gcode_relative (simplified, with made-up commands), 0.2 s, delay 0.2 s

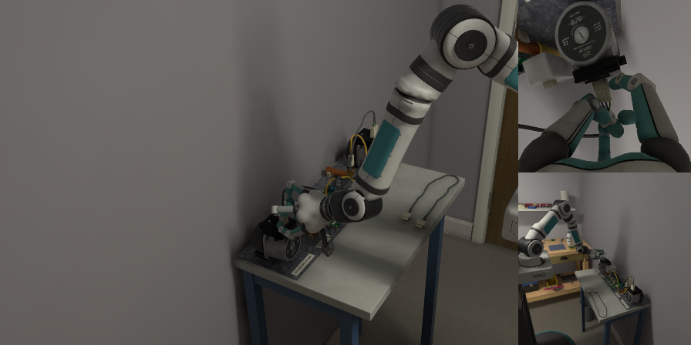R 668 254 145, 88 -7 -47, 47 25 85, 39, tips 0 28 100, 23 -8 146, 16 22 108, -16 22 108, -23 -8 146. Base. Camera -16 1241 1010, 52 -68 -52, -82 -56 -9

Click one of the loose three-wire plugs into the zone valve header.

G91 G1 X-21.8 Y-1.3 Z6.3 A0.6 B0.3 C0.0 S38.9
